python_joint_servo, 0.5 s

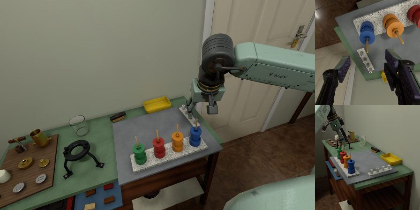R joints 54 106 -58 129 -78 100 -102, 609 79 242, 35 0 -94, 0 100 0, 60. Torso joints 582. Base. Camera 184 201 596, 80 6 -60, 1 -100 -8
arm.servo_j([0.949, 1.842, -1.017, 2.244, -1.359, 1.742, -1.773])
arm.gripper.move(0.060)
torso.move(0.582)
base.move(0.000, 0.000, 0.000)

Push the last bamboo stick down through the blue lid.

arm.servo_j([0.951, 1.849, -1.000, 2.250, -1.339, 1.750, -1.763])
